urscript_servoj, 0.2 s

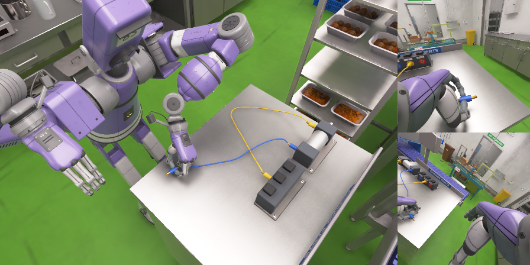R joints 52 114 25 123 -62 90 -140, 300 -294 1312, 0 0 -100, 100 0 0, 96, tips 15 -12 123, 21 106 124, 4 106 125, -13 107 122. L joints 140 23 -112 136 -130 56 -47, 371 -93 1067, -8 -47 -88, -99 15 0, 2, tips 18 -34 107, 21 -56 108, 7 -44 68, -10 -41 59. Torso joints 456. Base. Camera 703 -350 1847, -38 44 -81, 79 62 -3
servoj([0.9148, 1.9859, 0.4277, 2.1464, -1.0773, 1.5662, -2.4489]) # right
rq_move(0) # right
set_thumb([0.015, -0.012, 0.123]) # right
set_index([0.021, 0.106, 0.124]) # right
set_middle([0.004, 0.106, 0.125]) # right
set_ring([-0.013, 0.107, 0.122]) # right
servoj([2.4394, 0.4007, -1.9470, 2.3669, -2.2706, 0.9691, -0.8226]) # left
rq_move(251) # left
set_thumb([0.018, -0.034, 0.107]) # left
set_index([0.021, -0.056, 0.108]) # left
set_middle([0.007, -0.044, 0.068]) # left
set_ring([-0.010, -0.041, 0.059]) # left
set_torso([0.456])
set_base([0.000, 0.000, 0.0000])

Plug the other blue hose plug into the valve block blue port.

servoj([0.9136, 1.9873, 0.4284, 2.1452, -1.0769, 1.5654, -2.4496]) # right
servoj([2.5248, 0.4477, -1.9378, 2.3547, -2.1459, 1.0027, -0.8103]) # left
rq_move(255) # left
set_thumb([0.018, -0.038, 0.104]) # left
set_index([0.020, -0.050, 0.105]) # left
set_middle([0.007, -0.044, 0.065]) # left
set_ring([-0.010, -0.042, 0.056]) # left
